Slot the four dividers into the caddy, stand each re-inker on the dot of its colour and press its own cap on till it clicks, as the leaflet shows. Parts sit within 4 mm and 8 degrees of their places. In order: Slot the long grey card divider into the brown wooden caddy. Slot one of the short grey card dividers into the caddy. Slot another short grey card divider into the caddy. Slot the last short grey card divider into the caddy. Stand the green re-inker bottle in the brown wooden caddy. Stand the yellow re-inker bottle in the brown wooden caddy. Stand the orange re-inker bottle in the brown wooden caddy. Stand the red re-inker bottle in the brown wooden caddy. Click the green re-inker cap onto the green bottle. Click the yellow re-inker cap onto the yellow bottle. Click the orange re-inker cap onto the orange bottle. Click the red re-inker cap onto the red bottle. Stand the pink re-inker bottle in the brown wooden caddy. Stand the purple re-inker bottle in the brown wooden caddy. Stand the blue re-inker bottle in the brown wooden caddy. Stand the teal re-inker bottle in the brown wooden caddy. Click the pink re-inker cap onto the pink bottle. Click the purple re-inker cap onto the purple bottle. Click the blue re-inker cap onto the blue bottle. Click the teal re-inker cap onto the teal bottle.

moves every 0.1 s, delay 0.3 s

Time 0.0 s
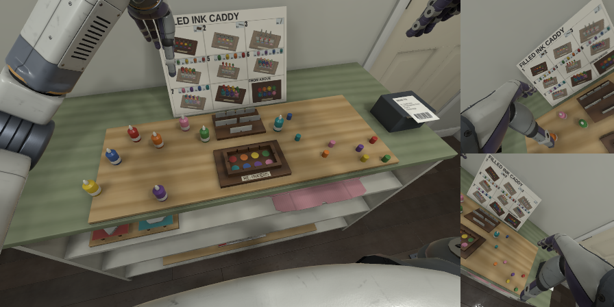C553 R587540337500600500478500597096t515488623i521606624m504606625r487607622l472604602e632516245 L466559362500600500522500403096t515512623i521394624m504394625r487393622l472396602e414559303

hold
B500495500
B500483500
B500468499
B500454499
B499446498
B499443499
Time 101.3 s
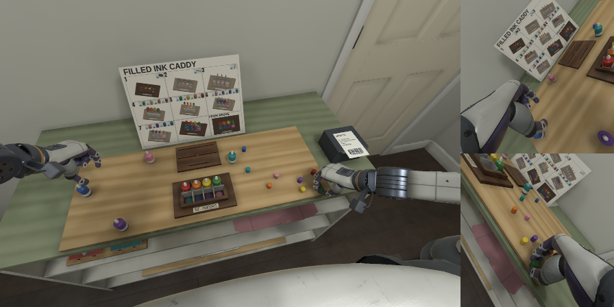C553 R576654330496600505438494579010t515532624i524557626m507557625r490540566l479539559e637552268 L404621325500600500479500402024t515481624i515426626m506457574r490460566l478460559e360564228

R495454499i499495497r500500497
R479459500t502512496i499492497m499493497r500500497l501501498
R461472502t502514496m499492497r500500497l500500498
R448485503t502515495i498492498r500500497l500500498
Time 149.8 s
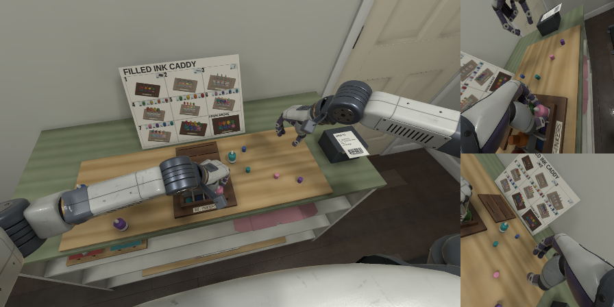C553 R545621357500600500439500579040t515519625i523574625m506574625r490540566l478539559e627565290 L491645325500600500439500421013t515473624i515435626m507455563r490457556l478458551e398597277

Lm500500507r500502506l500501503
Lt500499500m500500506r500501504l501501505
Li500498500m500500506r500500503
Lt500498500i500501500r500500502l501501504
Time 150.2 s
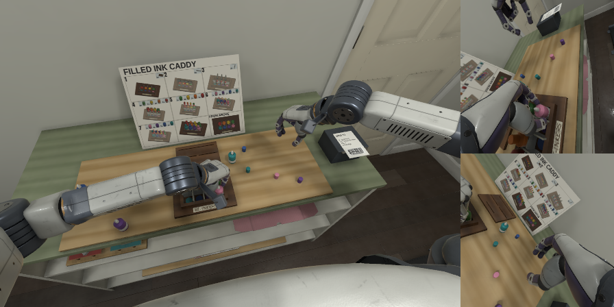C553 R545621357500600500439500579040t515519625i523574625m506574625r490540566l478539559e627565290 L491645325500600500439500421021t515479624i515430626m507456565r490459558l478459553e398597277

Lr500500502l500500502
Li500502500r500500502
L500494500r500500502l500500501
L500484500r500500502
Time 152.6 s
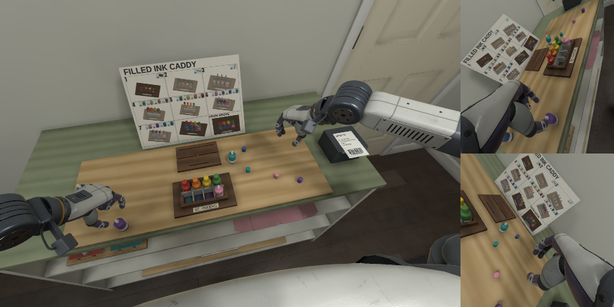C553 R545621357500600500439500579040t515519625i523574625m506574625r490540566l478539559e627565290 L421635300500600501454501411026t515481624i515425626m507456574r490460566l478461560e360561218

L499501499
hold
R500500500
hold
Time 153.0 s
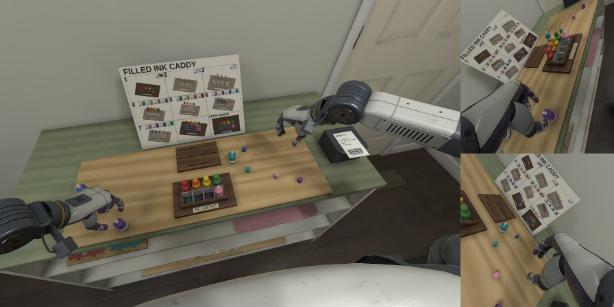C553 R545621357500600500439500579040t515519625i523574625m506574625r490540566l478539559e627565290 L420638300500600500454500411026t515481624i515425626m507456574r490460566l478461560e360561217

hold
L500509500
L500519500
L500525499
L500523500501499500500
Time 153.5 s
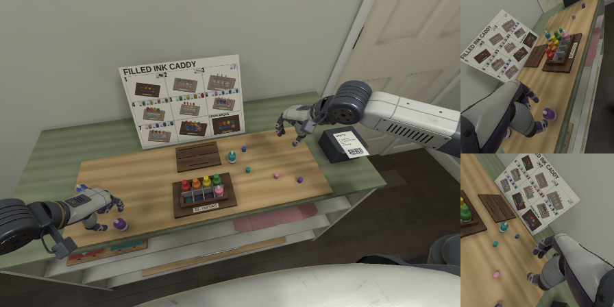C553 R545621357500600500439500579040t515519625i523574625m506574625r490540566l478539559e627565290 L419638299500600500454500411026t515481624i515425626m507456574r490460566l478461560e360561217

L500515500
hold
hold
Lt500494500i500506500
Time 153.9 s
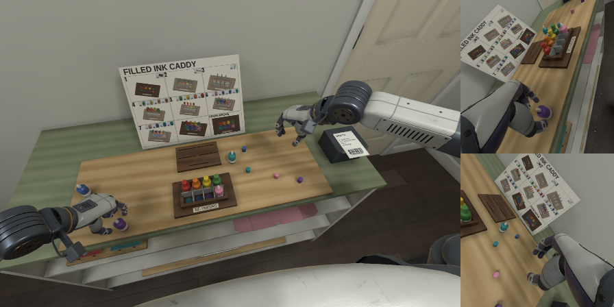C553 R545621357500600500439500579040t515519625i523574625m506574625r490540566l478539559e627565290 L420646299500600500455500411026t515481624i515425626m507456574r490460566l478461560e360564219

hold
Lt500494500i500506500
Lt500495500i500506500
Lt500496500i500506500
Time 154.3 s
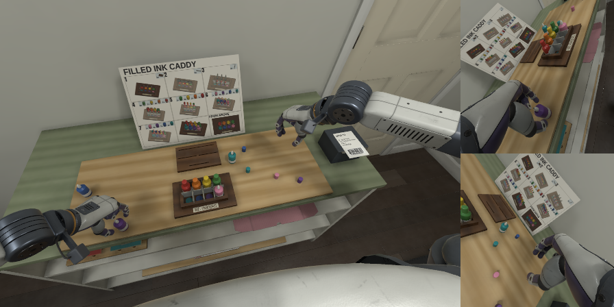C553 R545621357500600500439500579040t515519625i523574625m506574625r490540566l478539559e627565290 L419648299500600501455501411025t515480625i515426626m507456574r490460566l478461560e360565220

Lt500496500i500506500
L500498500t500498499i500504499
L500490500t500493498i501508498m500500499r500500499l501500499
L500479500t501488497i502512496m500500497r500500497l501500497
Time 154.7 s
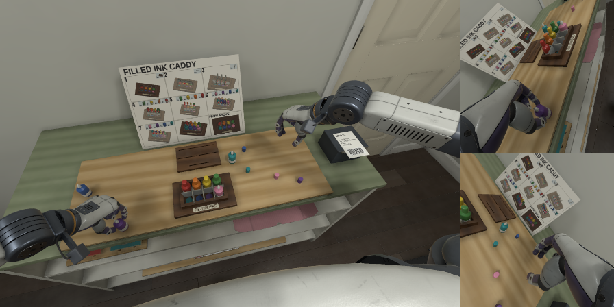C553 R545621357500600500439500579040t515519625i523574625m506574625r490540566l478539559e627565290 L419648299500600501455501411014t515474625i515433626m507456574r490460566l478461560e361565219

L500466500t501486496i502512496
L502457501t501485496i502513496m500500497r500500497
L510455504m500500497r500500497l501500498
L522460508t501486497m500500497l501500498
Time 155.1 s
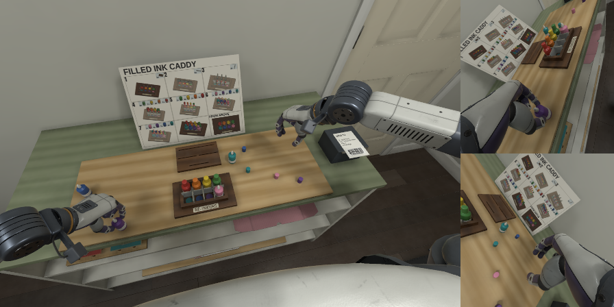C553 R545621357500600500439500579040t515519625i523574625m506574625r490540566l478539559e627565290 L420644299500600501455501411013t515473624i515435626m507456573r490460565l479461559e360563218

L536474513m500500497r500500497l500500498
L546488517m500500497r500499497l500500498e504525547
L551497520
L551498520m500500497r500499498l500499498
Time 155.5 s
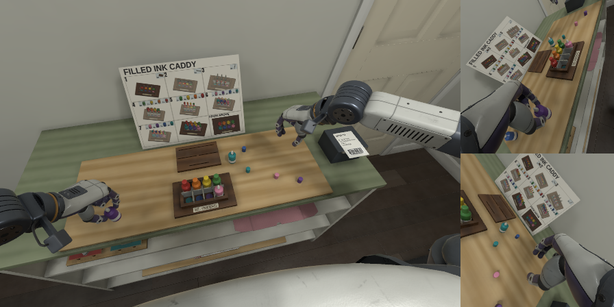C553 R545621357500600500439500579040t515519625i523574625m506574625r490540566l478539559e627565290 L423627301500600501455501411012t515473624i515435625m507456569r490460561l479461555e360560218

L552498520
L552498519
L552498519m500499498r500499499l500499499e532524559
L551498520
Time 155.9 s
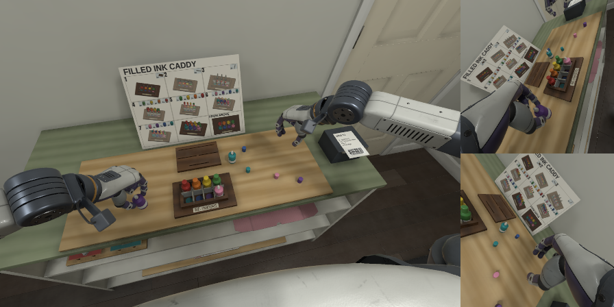C553 R545621357500600500439500579040t515519625i523574625m506574625r490540566l478539559e627565290 L443624308500600500455500411012t515473624i515435625m507456566r490459558l479460553e363571238

L551498520
L550500518r499499499l500499499
L544510516
L534522512
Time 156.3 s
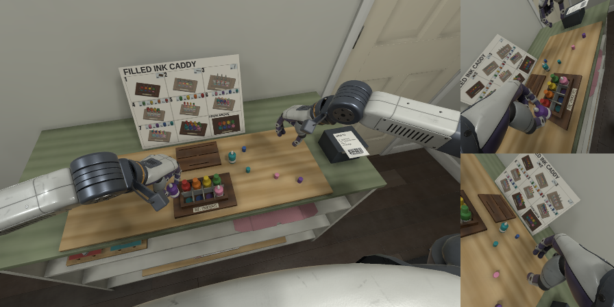C553 R545621357500600500439500579040t515519625i523574625m506574625r490540566l478539559e627565290 L463623316500600500455500411013t515473624i515435625m507455563r490459557l478459552e375582262

L519527507
L507522502500500500500
L500514500
L499506500
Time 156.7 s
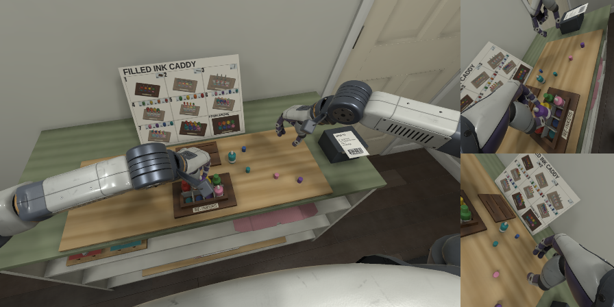C553 R545621357500600500439500579040t515519625i523574625m506574625r490540566l478539559e627565290 L481627323500600500455500411013t515473624i515435625m507455563r490458556l478458551e390589276

hold
L500501500
hold
hold
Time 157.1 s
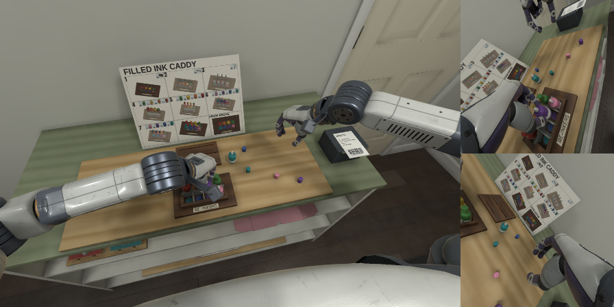C553 R545621357500600500439500579040t515519625i523574625m506574625r490540566l478539559e627565290 L483633324500600500455500411013t515473624i515435625m507455563r490458556l478458551e392593276

hold
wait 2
L501504500e500499501
L501509500
L501511500
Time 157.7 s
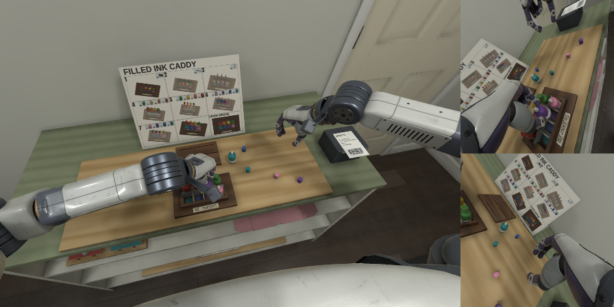C553 R545621357500600500439500579040t515519625i523574625m506574625r490540566l478539559e627565290 L483634323500600500455500411013t515473624i515435625m507455563r490458556l478458551e392593276

L500511500
L500513500
L500516500
L500517500
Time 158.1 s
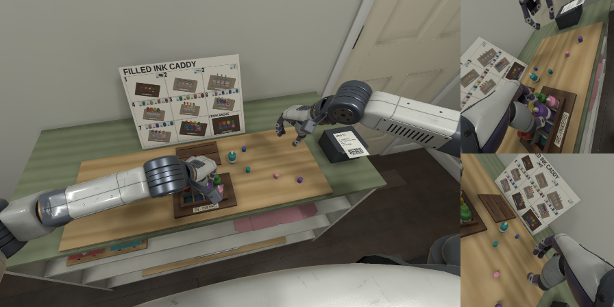C553 R545621357500600500439500579040t515519625i523574625m506574625r490540566l478539559e627565290 L483637323500600500455500411013t515473624i515435625m507455563r490458556l478458551e392593276

L500515500t503486496r500499500
L500510500
hold
hold
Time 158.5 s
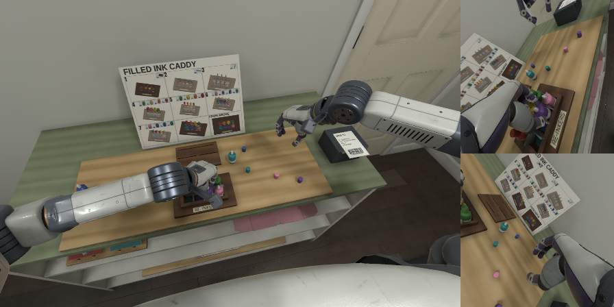C553 R545621357500600500439500579040t515519625i523574625m506574625r490540566l478539559e627565290 L483643324500600500455500411013t515473624i515435625m507455563r490458556l478458551e393596274

Lt500487497
hold
hold
hold
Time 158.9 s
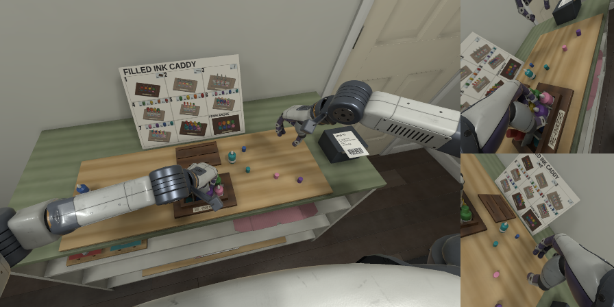C553 R545621357500600500439500579040t515519625i523574625m506574625r490540566l478539559e627565290 L483645324500600500455500411012t517472624i515435625m507455562r490457556l478458551e393597273

L500501500t500490498i501509498
Lt500497499i500503499
Lt500501500i500499500
Lt500503500i500496500
Lt500504500i500495500
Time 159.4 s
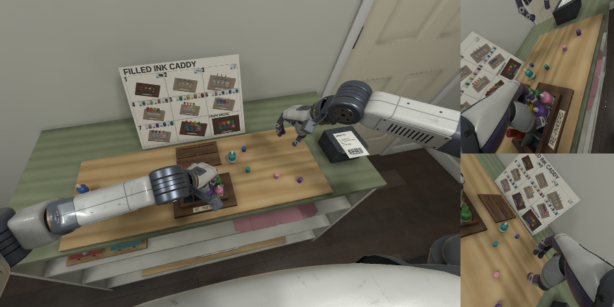C553 R545621357500600500439500579040t515519625i523574625m506574625r490540566l478539559e627565290 L483645324500600500455500411013t516473625i515435625m507455562r490457556l478458551e393597273

hold
hold
Li500497501
hold
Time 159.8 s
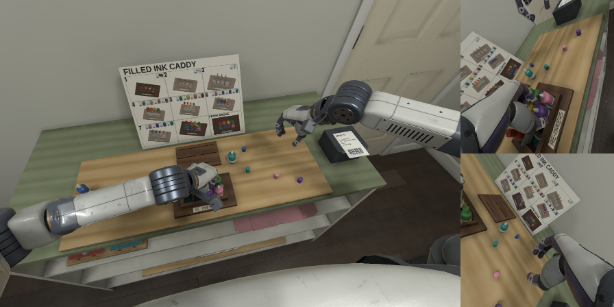C553 R545621357500600500439500579040t515519625i523574625m506574625r490540566l478539559e627565290 L483645323500600500455500411017t515476625i515433625m507455562r490457556l478458551e393597273

hold
Li500498500
hold
L500498500
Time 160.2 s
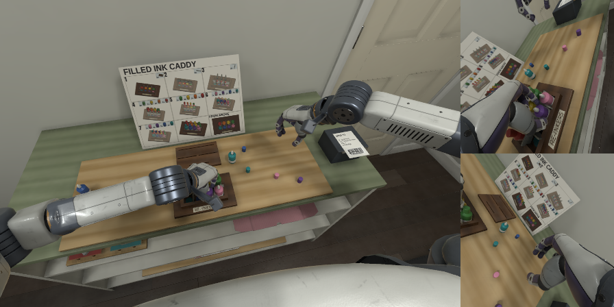C553 R545621357500600500439500579040t515519625i523574625m506574625r490540566l478539559e627565290 L483645324500600500455500411020t515478625i515431625m507455562r490457556l478458551e393597273

L500488500
L498476501t500504500i500495500m500501503r500501502l500501502
L492465501m500502507r500503504l500501503e490480507
L482463500i500497500m499501508r500502506l501502505
